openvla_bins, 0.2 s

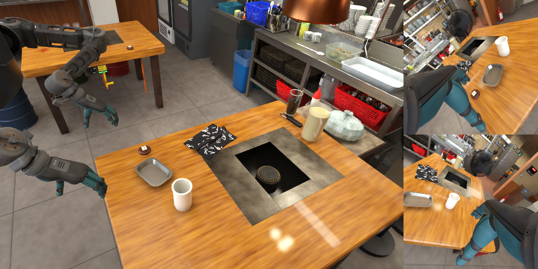R -339 156 693, -1 76 65, 99 -9 13, 96, tips 15 -12 123, 21 106 124, 4 106 125, -13 107 122. L -423 -42 1031, -2 76 65, -99 9 -13, 96, tips 15 12 123, 21 -106 124, 4 -106 125, -13 -107 122. Base. Camera 889, 2 -76 -65

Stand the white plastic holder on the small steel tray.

128 128 128 128 128 128 255 128 128 128 128 128 128 128 128 128 128 128 128 128 128 128 128 128 128 255 128 128 128 128 128 128 128 128 128 128 128 128 169 142 103
